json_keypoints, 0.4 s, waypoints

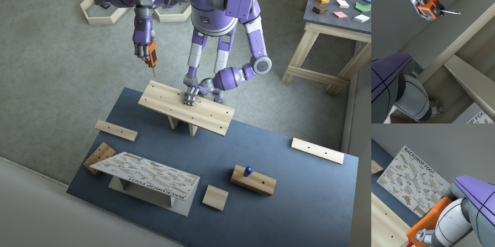R 493 -66 463, 4 -2 -100, 99 17 4, 33, tips 24 23 124, 15 72 125, 3 69 125, -12 65 120. L 523 85 189, 100 -1 1, 1 18 -98, 12, tips 16 -34 124, 21 -62 125, 5 -59 125, -13 -56 122. Base. Camera 1015 355 1194, -36 -22 -91, -37 93 -8
{"right": {"points": [487.6, -63.7, 582.8, 466.9, -70.8, 461.9, 519.1, -62.0, 464.1], "thumb": [23.7, 22.7, 123.6], "index": [15.0, 72.1, 125.0], "middle": [3.5, 69.4, 125.1], "ring": [-12.3, 65.4, 120.2]}, "left": {"points": [403.1, 85.7, 187.9, 523.2, 87.9, 173.2, 522.9, 82.1, 204.7], "thumb": [16.2, -33.8, 123.8], "index": [20.7, -62.1, 125.2], "middle": [5.1, -59.5, 124.8], "ring": [-12.8, -56.4, 121.8]}, "base": [0.0, 0.0, 0.000]}

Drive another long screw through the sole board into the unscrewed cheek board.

{"right": {"points": [487.5, -64.7, 584.5, 472.1, -70.0, 464.0, 510.6, -63.5, 465.1], "thumb": [23.0, 73.4, 96.3], "index": [19.9, 39.0, 112.0], "middle": [5.1, 53.2, 118.2], "ring": [-11.9, 60.1, 118.3]}, "left": {"points": [403.1, 85.7, 179.2, 523.4, 87.1, 173.2, 522.8, 83.0, 192.7], "thumb": [18.9, -82.8, 91.9], "index": [19.8, -32.9, 110.7], "middle": [4.9, -45.6, 117.9], "ring": [-12.1, -51.1, 119.7]}, "base": [0.3, 0.2, 0.000]}
